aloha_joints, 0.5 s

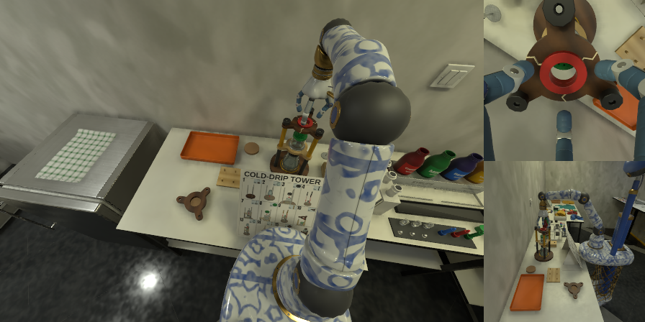R joints -4 28 -6 69 2 82 -100, 577 -3 343, 1 -1 -100, -15 99 -1, 68, tips 0 -42 147, 37 21 146, -36 21 147. Torso joints 578. Base. Head 8 53. Camera 14 162 774, 59 8 -80, 14 -99 0
[-0.066, 0.487, -0.108, 1.212, 0.043, 1.438, -1.752, 0.48, 0.000, -0.042, 0.147, 0.037, 0.021, 0.146, -0.036, 0.021, 0.147, 0.578, 0.000, 0.000, 0.000, 0.140, 0.927]

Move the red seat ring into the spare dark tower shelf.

[-0.055, 0.492, -0.105, 1.247, 0.058, 1.400, -1.760, 0.48, 0.000, -0.042, 0.147, 0.037, 0.021, 0.146, -0.036, 0.021, 0.147, 0.578, 0.000, 0.000, 0.000, 0.139, 0.927]
